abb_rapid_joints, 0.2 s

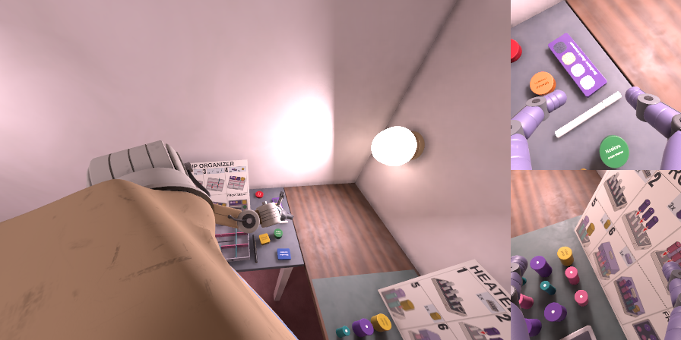R joints 2 52 -20 129 -42 -35 156, 388 -221 260, 63 44 -64, 57 -82 0, 126, tips 0 -74 146, 0 74 147. L joints 0 36 -40 100 29 -62 140, 398 386 105, 57 32 -76, 49 -87 0, 56, tips 0 37 146, 0 -36 146. Torso joints 666. Base. Head 57 42. Camera 59 70 763, 40 62 -67, 84 -55 0
T_ROB_R: MoveAbsJ [2.2,51.8,-19.9,129.0,-41.6,-35.2,155.9], vmax, fine, tool0;
T_ROB_R: g_MoveTo 126.1;
T_ROB_R: Set_thumb [0.0,-74.4,146.1];
T_ROB_R: Set_index [0.0,73.7,146.7];
T_ROB_L: MoveAbsJ [-0.2,35.8,-40.0,100.3,29.4,-62.3,140.2], vmax, fine, tool0;
T_ROB_L: g_MoveTo 56.4;
T_ROB_L: Set_thumb [0.0,36.7,146.3];
T_ROB_L: Set_index [0.0,-36.3,146.5];
Set_torso [666.1];
Set_base [0.0,0.0,0.0];
Set_head [57.0,41.9];

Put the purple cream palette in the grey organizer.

T_ROB_R: MoveAbsJ [2.3,51.9,-19.9,129.1,-41.7,-35.3,156.1], vmax, fine, tool0;
T_ROB_R: Set_index [0.0,73.6,146.8];
T_ROB_L: MoveAbsJ [6.5,31.1,-46.1,92.1,41.3,-66.5,139.4], vmax, fine, tool0;
T_ROB_L: g_MoveTo 56.3;
T_ROB_L: Set_index [0.0,-36.4,146.4];
Set_base [-0.1,-0.1,0.0];
Set_head [56.8,42.0];
